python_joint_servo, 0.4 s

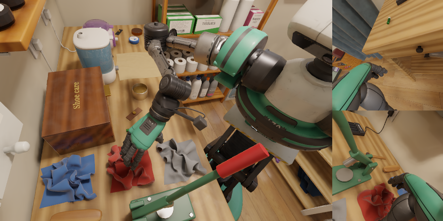R joints 65 77 -54 139 57 -79 60, 423 -221 137, 0 0 -100, 100 0 0, 96, tips 15 -12 123, 21 106 124, 4 106 125, -13 107 122, -28 104 102. L joints 43 119 -76 144 28 -30 76, 302 373 3, -4 0 -100, -99 -10 4, 96, tips 15 12 123, 21 -106 124, 4 -106 125, -13 -107 122, -28 -104 102. Torso joints 249. Base. Camera 570 -63 614, -50 -38 -78, -69 72 10
right.servo_j([1.129, 1.352, -0.938, 2.425, 1.001, -1.379, 1.050])
right.gripper.move(0.096)
right.move_thumb(0.015, -0.012, 0.123)
right.move_index(0.021, 0.106, 0.124)
right.move_middle(0.004, 0.106, 0.125)
right.move_ring(-0.013, 0.107, 0.122)
right.move_little(-0.028, 0.104, 0.102)
left.servo_j([0.743, 2.084, -1.320, 2.511, 0.494, -0.523, 1.323])
left.gripper.move(0.096)
left.move_thumb(0.015, 0.012, 0.123)
left.move_index(0.021, -0.106, 0.124)
left.move_middle(0.004, -0.106, 0.125)
left.move_ring(-0.013, -0.107, 0.122)
left.move_little(-0.028, -0.104, 0.102)
torso.move(0.249)
base.move(0.000, 0.000, 0.000)

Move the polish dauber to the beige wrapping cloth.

right.servo_j([1.152, 1.292, -0.928, 2.329, 1.012, -1.356, 0.927])
right.move_thumb(0.015, -0.007, 0.124)
right.move_index(0.021, 0.101, 0.125)
right.move_middle(0.004, 0.101, 0.125)
right.move_ring(-0.013, 0.101, 0.122)
right.move_little(-0.028, 0.100, 0.104)
left.servo_j([0.742, 2.082, -1.319, 2.510, 0.495, -0.525, 1.322])
